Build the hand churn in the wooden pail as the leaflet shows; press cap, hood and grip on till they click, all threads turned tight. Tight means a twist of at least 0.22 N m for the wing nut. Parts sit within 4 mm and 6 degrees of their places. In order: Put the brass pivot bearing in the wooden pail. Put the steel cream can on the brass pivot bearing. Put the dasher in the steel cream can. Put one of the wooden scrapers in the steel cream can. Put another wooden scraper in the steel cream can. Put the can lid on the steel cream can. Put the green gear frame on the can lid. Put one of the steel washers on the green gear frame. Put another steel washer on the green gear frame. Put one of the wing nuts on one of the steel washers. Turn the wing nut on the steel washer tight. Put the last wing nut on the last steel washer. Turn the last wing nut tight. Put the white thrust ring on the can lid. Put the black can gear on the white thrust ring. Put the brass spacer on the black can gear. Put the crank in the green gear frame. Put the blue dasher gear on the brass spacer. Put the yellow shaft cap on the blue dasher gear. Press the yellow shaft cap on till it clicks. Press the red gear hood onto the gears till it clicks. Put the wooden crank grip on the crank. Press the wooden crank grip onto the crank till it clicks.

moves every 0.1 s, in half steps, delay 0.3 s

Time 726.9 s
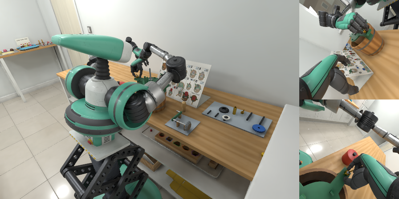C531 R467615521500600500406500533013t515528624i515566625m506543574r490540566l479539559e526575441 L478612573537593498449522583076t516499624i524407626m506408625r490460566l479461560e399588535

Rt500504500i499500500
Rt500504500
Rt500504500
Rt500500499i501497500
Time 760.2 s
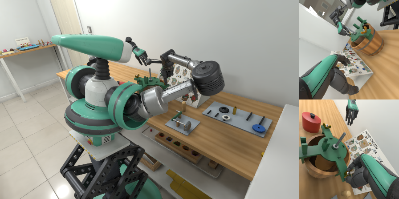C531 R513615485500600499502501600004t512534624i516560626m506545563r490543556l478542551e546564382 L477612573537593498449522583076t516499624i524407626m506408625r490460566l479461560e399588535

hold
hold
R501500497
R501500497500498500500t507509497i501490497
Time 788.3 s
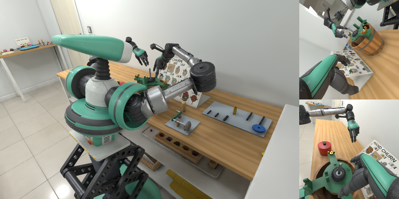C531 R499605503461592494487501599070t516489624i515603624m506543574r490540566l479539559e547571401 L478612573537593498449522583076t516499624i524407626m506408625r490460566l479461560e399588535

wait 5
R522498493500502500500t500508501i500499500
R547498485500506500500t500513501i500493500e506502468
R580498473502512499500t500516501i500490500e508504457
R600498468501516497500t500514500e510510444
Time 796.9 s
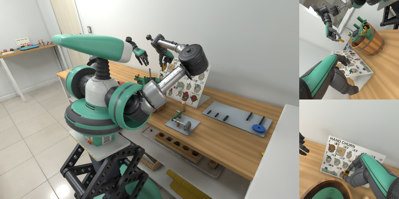C531 R513597516478594525577501564005t516533625i516560626m507545563r490543556l478542551e538555408 L478612573537593498449522583076t516499624i524407626m506408625r490460566l479461560e399588535

R451480524
R476488510
hold
hold
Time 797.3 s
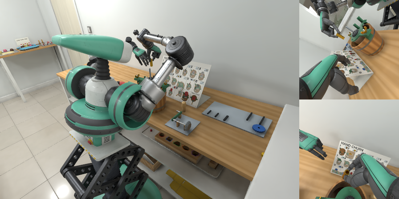C531 R493589526479594525578501563005t516533625i516560626m507545563r490543556l478542551e527550422 L477612573537593498449522583076t516499624i524407626m506408625r490460566l479461560e399588535

hold
hold
hold
R499492498502500499500e507512507 L499490498e504508500
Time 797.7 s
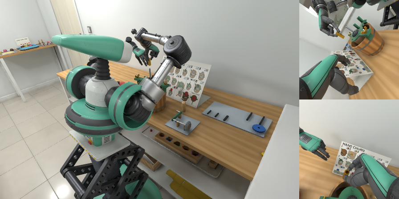C531 R491589527479594525578501563005t516533625i516560626m507545563r490543556l478542551e525549424 L478612573537593498449522583076t516499624i524407626m506408625r490460566l479461560e399588535

R498476497e519532519 L498472497502500499500e516512495
R498458497e523540528 L498454497e529502486
R501446497e512538530 L499444498e539482480
R501450497e501540532 L499450498e545472478
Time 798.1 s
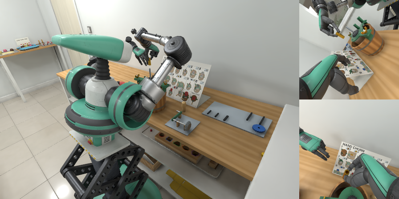C531 R491588527479594526578500563005t516533625i516560626m507545563r490543556l478542551e525550424 L477611573537593498449522583076t516499624i524407626m506408625r490460566l479461560e399588535

R500460500e494542532 L500460500e544468479
R503474505e488542526 L502474503e538464478
R503494505498502501500e487550525 L502494503e533480484
R503504501e492538517 L501502502499500503500
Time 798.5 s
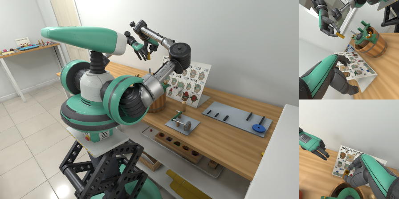C531 R491577526479594526578500563005t516533625i516560626m507545563r490543556l478542551e528558430 L477600573537593498449522583076t516499624i524407626m506408625r490460566l479461560e406586532

Re496522509 L500506500
hold
hold
B499499500
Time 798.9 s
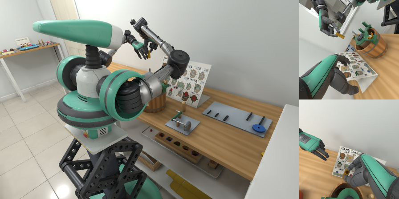C531 R491575527478594526578501562005t516533625i516560626m507545563r490543556l478542551e526566434 L477599573536593497449522583076t516499624i524407626m506408625r490460566l479461560e413582528

B493494500
B483486500
B471476499
L499488487502500499500 B464470499
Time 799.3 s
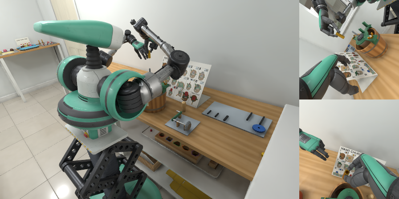C531 R491575527479594526578501562005t516533625i516560626m507545563r490543556l478542551e526567435 L477599573536593497449522583076t516499624i524407626m506408625r490460566l479461560e413582528

L500488486 B463469499
B468474499
B478482499
hold
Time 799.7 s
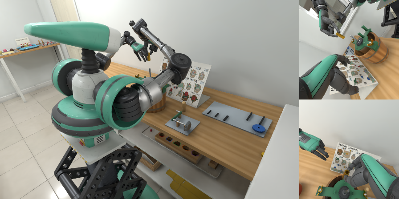C531 R491575511479594526579501562005t516533625i516560626m507545563r490543556l478542551e525567422 L477599557537593497449522583076t516499624i524407626m506408625r490460566l479461560e412582515

hold
L499506510
hold
hold
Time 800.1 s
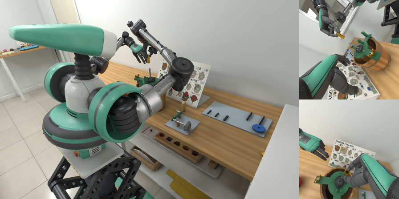C531 R490575500479594527579500562005t516533625i516560626m507545563r490543556l478542551e525567409 L477598546537593498449522583076t516499624i524407626m506408625r490460566l479461560e412582503

hold
hold
hold
hold
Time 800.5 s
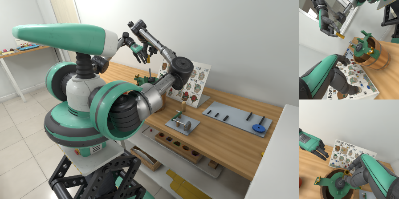C531 R490575502479594526579501562005t516533625i516560626m507545563r490543556l478542551e525567410 L477599548537593497449522583076t516499624i524407626m506408625r490460566l479461560e412582504

hold
R501500497
R502508499503500501500
R503518501504500500500
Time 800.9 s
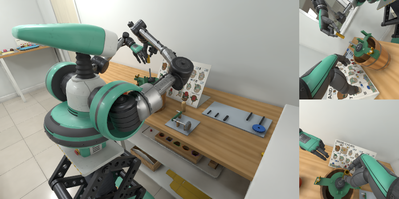C531 R490575502479594526579501562005t516533625i516560626m507545563r490543556l478542551e525567409 L477599548536593497449522583076t516499624i524407626m506408625r490460566l479461560e412582503

R502524503504500500500
R501526502 L500500500
R500526500
R499524498
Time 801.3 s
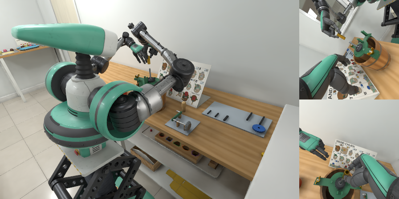C531 R491577502479594527579500562005t516533625i516560626m507545563r490543556l478542551e526568409 L477599548537593497449522583076t516499624i524407626m506408625r490460566l479461560e412582503

R499522498
R499518498
R500514500
R500512500
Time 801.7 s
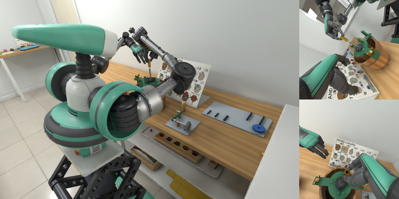C531 R491582502479593528579499562005t516533625i516560626m507545563r490543556l478542551e527572408 L477599548537593497449522583076t516499624i524407626m506408625r490460566l479461560e412582503

hold
hold
hold
hold
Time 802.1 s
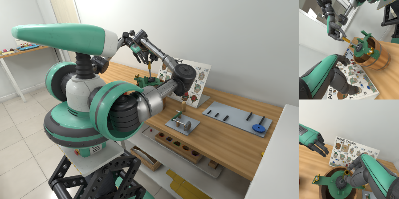C531 R491586502479593528579499562005t516533625i516560626m507545563r490543556l478542551e527574408 L477599548537593497449522583076t516499624i524407626m506408625r490460566l479461560e412582503

hold
R502524499
R502550499
R502572499501500502500e511536488
R500574500e510534486
R499562498
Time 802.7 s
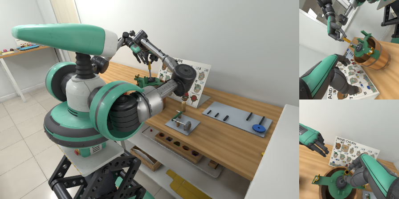C531 R491587502479593528579499562005t516533625i516560626m507545563r490543556l478542551e528575407 L477599548537593497449522583076t516499624i524407626m506408625r490460566l479461560e412582503

R499538498
R499516498
hold
hold
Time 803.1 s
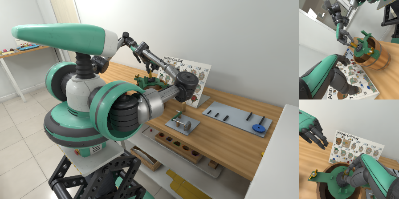C531 R491602502478593529579499562005t516533625i516560626m507545563r490543556l478542551e530582405 L477599548537593497449522583076t516499624i524407626m506408625r490460566l479461560e412582503

hold
hold
Rt500506498i501494498
Rt500501500i500499500
Rt500499500i500501500
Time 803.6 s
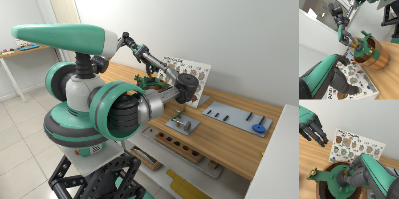C531 R491604502478593529579499562005t516532625i516560626m507545563r490543556l478542551e530583405 L477599548537593497449522583076t516499624i524407626m506408625r490460566l479461560e412582503

Rt500498500i500502500
R500500500t500498500i500502500
Rt500497500i499502500
Rt500493500i499508500m500499504r500498504l501498502
Rt500494500l500499503
Rm500499508r500498507l501498506
Rt500499500i501501500m500500505l500500504
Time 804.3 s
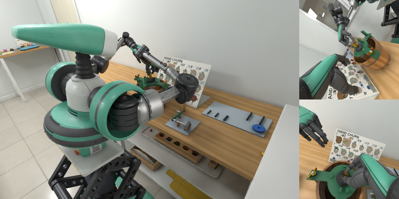C531 R491604502478593529579499562010t515530625i515563626m507545563r490543556l478542551e530583405 L477599548537593497449522583076t516499624i524407626m506408625r490460566l479461560e412582503

Rm500500504l500500502
Rm500500502r500500502l500500502
R502490496m499500502r500500502
R505476492m499500502r500500502
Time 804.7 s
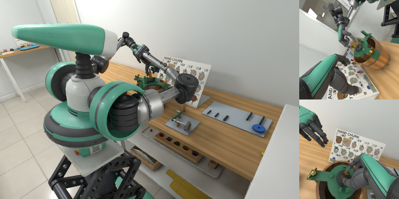C531 R491604502478593529579499562018t515524625i515570626m507544571r490541563l478540557e530583405 L477599548537593497449522583076t516499624i524407626m506408625r490460566l479461560e412582503

R509460487m500500502l500500501
R513448483m500500502
R513450480500502500500i499500499
R513462480499506498500l501499501
R509480485
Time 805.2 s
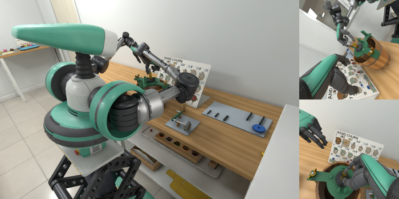C531 R492600501478593529579499562018t515524625i516570626m506543573r490541565l478540559e530581404 L477599548537593497449522583076t516499624i524407626m506408625r490460566l479461560e412582503

hold
R502498499500502500500
hold
hold
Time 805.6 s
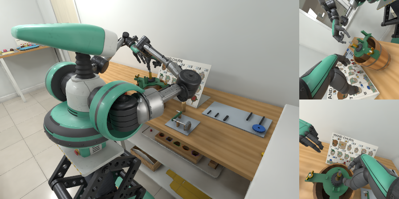C531 R495592497479593529580499560018t515524625i515569625m506543574r490541566l479539560e532578403 L477599548537593497449522583076t516499624i524407626m506408625r490460566l479461560e412582503

Rt500499500i500503501m500500501
Rt499485502i500519500m499504513r500499505l500500501
Rt498464497i501538494m498524533r498509529l501498513
Rt498450487i504548485m498565537r496543548l497520540
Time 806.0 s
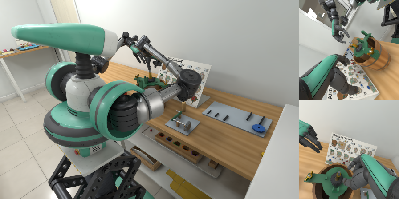C531 R495592497480593529581499559018t515524625i515570625m506543574r490541566l479539560e532578403 L477599548537593497449522583076t516499624i524407626m506408625r490460566l479461560e412582503

Rt500456481i503539483m499578519r494580535l492562539
Ri505523487m500557501r497574511l488583509
Rt501489490m500528492r502543493l493562487
Rt501497496m500510495r503519491l498529481
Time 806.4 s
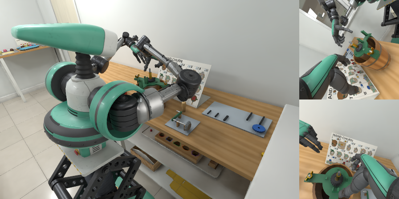C531 R495592497480593529581499559096t513481620i517614617m504585615r487563609l478545591e532578403 L477599548537593497449522583076t516499624i524407626m506408625r490460566l479461560e412582503

Rr502510494l501509491
R504504488500502500500t500504505i500496504m500497504r500499503l503497503
R512514471497510499500r500497504l502496505e514500481
R522528446493522497500t500504504i500495504m500496504r500495504
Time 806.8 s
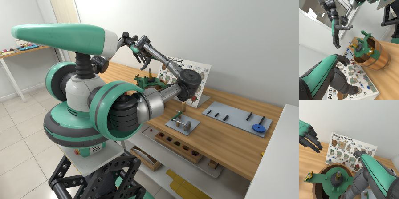C531 R495592497480593529581499559096t515464606i521629607m504629608r487627607l469622587e532578403 L477599548537593497449522583076t516499624i524407626m506408625r490460566l479461560e412582503

R533540420492534495500t500505503i500495504m500495504r500496503l501498502
R540550406490544495500e525502461
R542552402485554495500t500503502e523476462
R543550407483558496500i500498501e517454468
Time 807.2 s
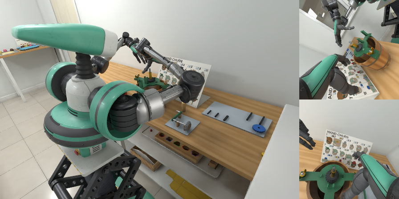C531 R497595492482594529585499553096t515468611i521625611m504626613r487625610l471619591e534578400 L477599548537593497449522583076t516499624i524407626m506408625r490460566l479461560e412582503

R544550413482560497500t501514507i500491504m500494502e510448475
R546552419481560500500t500501500i500499500m500499500e507450477
R548552422482562502500t500510504i500494503m500497501e503454482
R549554424482562502500t500493496i500505498m500503499e505460478
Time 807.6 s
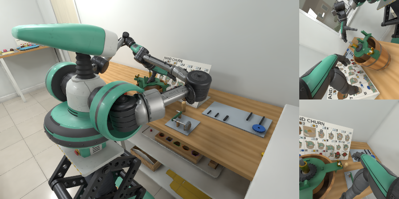C531 R507606470497597524599499516096t515473614i521620614m504622616r487622612l472617592e539575392 L477599548537593497449522583076t516499624i524407626m506408625r490460566l479461560e412582503

R551560427483560503500e501466483
R553568431484560505500e502466480
R554580433484560508500e499466484
R553588441486556509500e496472493
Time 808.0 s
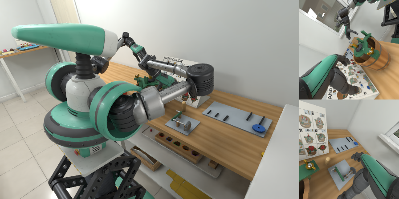C531 R517618454504599513597500474096t515477616i521618616m504620616r487622612l472617592e540567387 L477599548537593497449522583076t516499624i524407626m506408625r490460566l479461560e412582503

R544594453488546507500e495484503
R528586470493532504500e498506511
R513570487495518503500e500520514
R503542498
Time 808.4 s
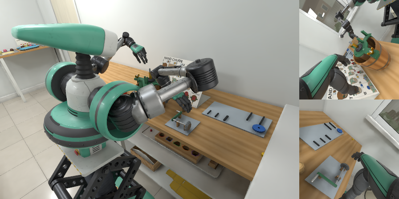C531 R528634441502600502578500438096t515473614i521621614m504621616r487622612l472617592e540560383 L477599548537593497449522583076t516499624i524407626m506408625r490460566l479461560e412582503

R500516500500502500500
R499504498
hold
hold
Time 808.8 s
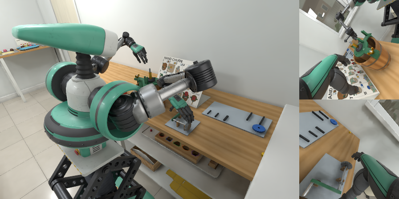C531 R531647439500600499571499429096t515473614i521621614m504621616r487622612l472617592e540562386 L477599548537593497449522583076t516499624i524407626m506408625r490460566l479461560e412582503

R500514500
R500530500
R500540500
R500540500
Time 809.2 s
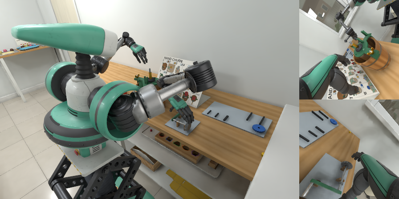C531 R531647438500600499571499429096t515473614i521621614m504621616r487622612l472617592e540563386 L477599548537593497449522583076t516499624i524407626m506408625r490460566l479461560e412582503

R500532500
R500522500
hold
hold
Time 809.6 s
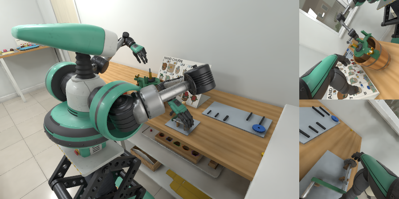C531 R531655438500600499571499429096t515473614i521621614m504621616r487622612l472617592e540567388 L477599548537593497449522583076t516499624i524407626m506408625r490460566l479461560e412582503

hold
Rt500504503i500495504m500495504r500495504l500495505
Rt500505504
Rt500505503i500494504m500495504r500494504l500495504
Ri500493504m500495503r500494504l500495504
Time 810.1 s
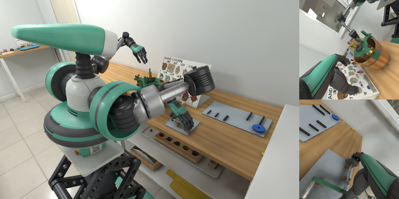C531 R531657439500600499571499429096t515473614i521621615m504621616r487622612l472617592e540568389 L477599548537593497449522583076t516499624i524407626m506408625r490460566l479461560e412582503

Ri500498500m500495503r500494503l500492505
Rt500501501i500499500m500494503r500494503l500492505
Rt500503502m500495503r500494503l500495503
Ri500501500m500499500l500499501
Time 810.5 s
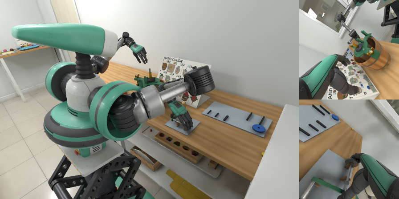C531 R531657438500600499571499429096t515479618i521615619m504614621r487614618l472608600e540568388 L477599548537593497449522583076t516499624i524407626m506408625r490460566l479461560e412582503

Rt500505502m500501499r500501500
Rt500506502i500498501m500497501r500499500l500503498
Rt500516504i500492503m500491502r501496501
Rt500527505i499486505m500487503r501494502
Rt500529504i499485504m500486502r501494502
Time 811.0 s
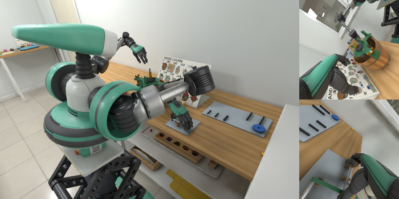C531 R531657438500600499571499429096t515482620i521616618m504612622r487609621l472602603e540568388 L477599548537593497449522583076t516499624i524407626m506408625r490460566l479461560e412582503

Rt500530504i499486504m500485502r501493502
hold
Rt499529504r501493502
hold
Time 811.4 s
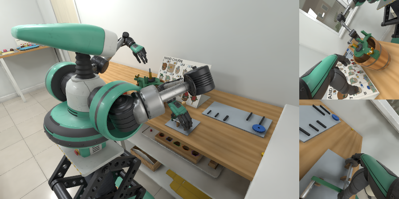C531 R531657439500600499571499429096t516485621i521612620m504612623r487609621l473602603e540568389 L477599548537593497449522583076t516499624i524407626m506408625r490460566l479461560e412582503

R502490499
R502468499
R497436502499492498500t497528504m500484503r502493502
R491404508500480500500e497444481
R480384517500466500500e490434485
R469376529499456498500e487436487
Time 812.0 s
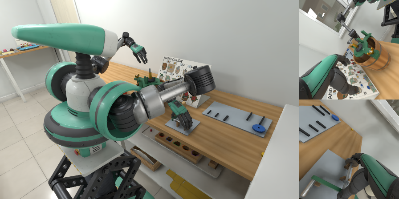C531 R531656438500600499571500429096t517486622i521612619m504612623r486609621l473602603e540567388 L477599548537593497449522583076t516499624i524407626m506408625r490460566l479461560e412582503

R457380541499448498500t496528503m501484502r502492502e478438499
R451390550500442500500e465424505
R444398554500440500500e460426508
R442406553500438500500e467444507
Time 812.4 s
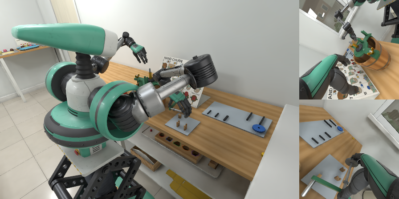C531 R528637441500600499581500442096t516485622i521612619m504612623r486609621l473602603e539556384 L477599548537593497449522583076t516499624i524407626m506408625r490460566l479461560e412582503

R439416553500438500500t495527503r503492502e474462507
R438420556500438500500e475468509
R436424559500440500500e475474513
R432426562502440499500e476478515
